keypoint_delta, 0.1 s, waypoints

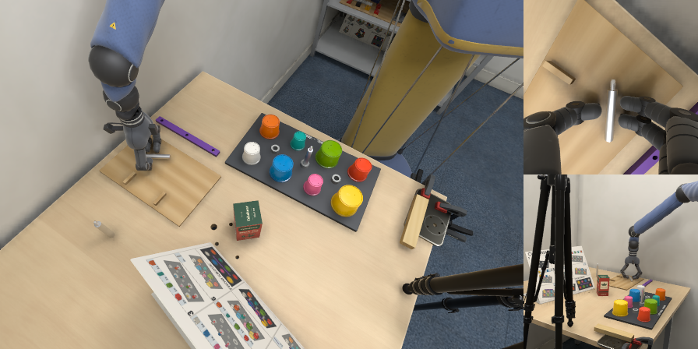R -299 765 487, -1 100 0, -2 0 100, 25, tips 0 -25 158, 15 23 160, -15 23 160. Base. Camera 783, 6 87 49, 100 -7 0

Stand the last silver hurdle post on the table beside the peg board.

R498499499500501501500501501t500500501i500499501m500500500 B500500500
